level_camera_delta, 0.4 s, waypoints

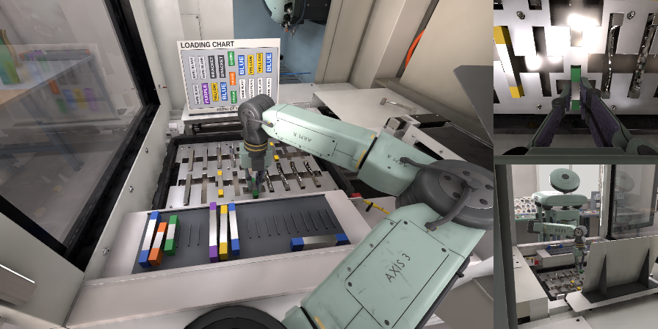R 24 458 429, 0 100 0, 99 0 13, 14. Base. Head -8 41. Camera 542, 0 66 75, 100 0 0

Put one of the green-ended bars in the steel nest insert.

R500506500500500500486 B500500500
